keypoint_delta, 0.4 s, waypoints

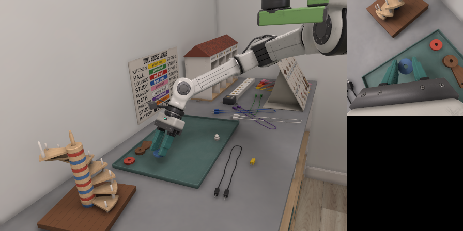R -93 433 760, -46 80 -38, -63 0 77, 38. Base. Camera 509, -4 38 92, 100 10 0

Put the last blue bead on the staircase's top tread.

R446359444483499513499499508 B500500500
